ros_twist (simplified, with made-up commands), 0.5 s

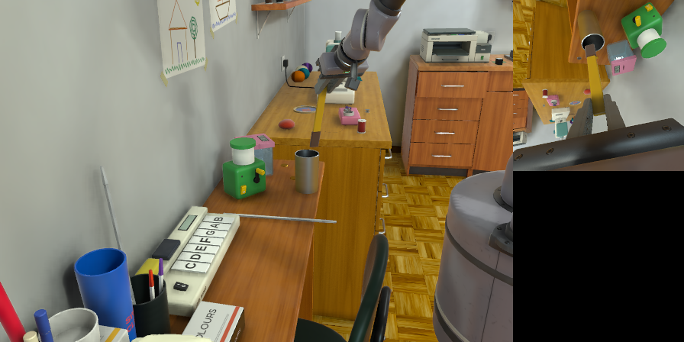R 628 -14 321, 77 -17 -61, 23 97 2, 21. Camera -295 720 571, 81 -45 -38, -50 -86 -3

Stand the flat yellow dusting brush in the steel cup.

twist: {linear: {x: 0.028, y: 0.014, z: -0.002}, angular: {x: -0.05, y: -0.04, z: 0.06}}
gripper: {position: 0.000}
